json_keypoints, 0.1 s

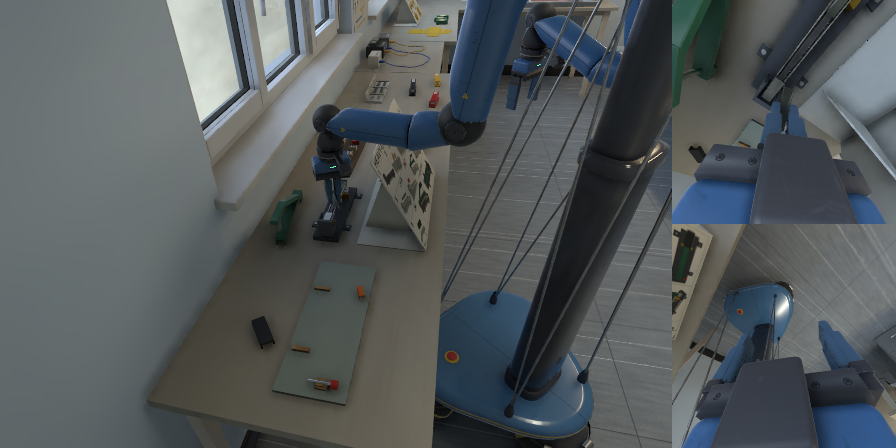R 260 -240 1011, 0 0 -100, 0 -100 0, 94. L 391 371 868, -1 0 -100, -38 -92 0, 12. Base. Camera -397 892 1501, 66 -44 -61, -59 -81 -6
{"right": {"points": [259.8, -239.8, 1130.7, 259.8, -182.9, 1010.6, 259.8, -296.9, 1010.7]}, "left": {"points": [392.2, 370.6, 987.9, 385.4, 356.1, 867.9, 397.6, 385.7, 867.9]}, "base": [0.0, 0.0, 0.000]}

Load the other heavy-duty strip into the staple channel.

{"right": {"points": [260.1, -239.9, 1130.5, 260.1, -182.9, 1010.5, 260.1, -296.9, 1010.6]}, "left": {"points": [433.0, 340.8, 969.6, 424.1, 329.4, 849.6, 441.7, 351.5, 849.6]}, "base": [0.1, 0.0, 0.000]}
